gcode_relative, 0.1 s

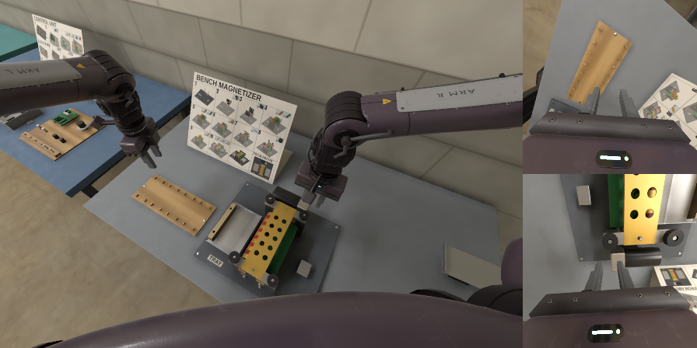R 398 -183 988, 0 0 -100, 56 83 0, 27. L 589 268 1002, 0 0 -100, 98 -19 0, 36. Base. Camera 130 -9 1508, 58 -7 -81, -12 -99 0

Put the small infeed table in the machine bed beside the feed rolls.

T1 G91 G1 X-5.7 Y-16.8 Z-12.3 A0.1 B0.1 C-0.8 S26.5
